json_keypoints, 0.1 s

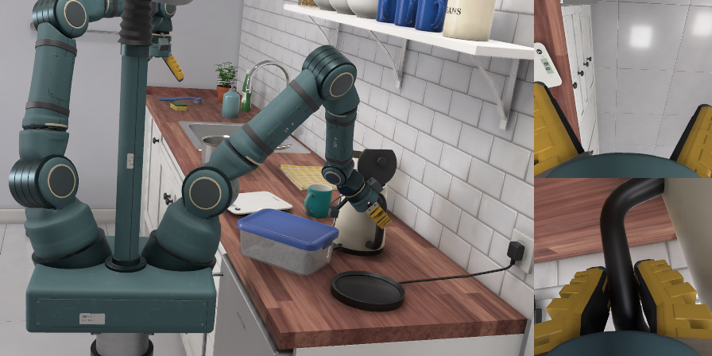R 236 -660 1039, 4 -72 -70, 100 5 0, 20. L 462 -52 1334, 0 0 -100, 0 100 0, 87. Camera -1371 -18 1624, 94 -19 -28, -17 -98 10
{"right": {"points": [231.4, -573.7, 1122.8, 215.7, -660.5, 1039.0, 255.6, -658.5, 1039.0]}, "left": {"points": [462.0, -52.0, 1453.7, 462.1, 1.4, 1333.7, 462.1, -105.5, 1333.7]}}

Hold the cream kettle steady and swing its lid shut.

{"right": {"points": [227.8, -574.8, 1125.8, 223.6, -660.9, 1041.3, 248.9, -659.8, 1042.8]}, "left": {"points": [461.8, -52.2, 1453.8, 461.9, 1.2, 1333.8, 461.9, -105.8, 1333.9]}}
